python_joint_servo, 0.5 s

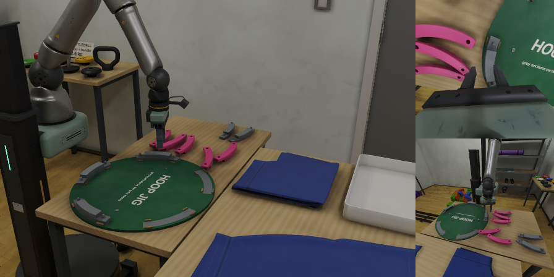R joints 66 30 -16 123 17 29 -27, 116 -410 63, 0 0 -100, -93 -37 0, 40. Torso joints 491. Camera -1066 -1135 685, 83 38 -41, 42 -91 0
arm.servo_j([1.154, 0.521, -0.275, 2.155, 0.292, 0.499, -0.465])
arm.gripper.move(0.040)
torso.move(0.491)

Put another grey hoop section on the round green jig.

arm.servo_j([1.046, 0.628, -0.174, 1.902, 0.175, 0.629, -0.584])
